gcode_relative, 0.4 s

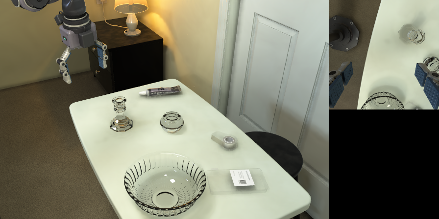R 358 130 915, 6 11 -99, 97 24 8, 98. Camera 165 -710 1344, 39 74 -55, 89 -46 0

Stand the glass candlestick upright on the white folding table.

G91 G1 X29.2 Y10.5 Z-27.9 A2.8 B0.8 C-14.4 S89.2
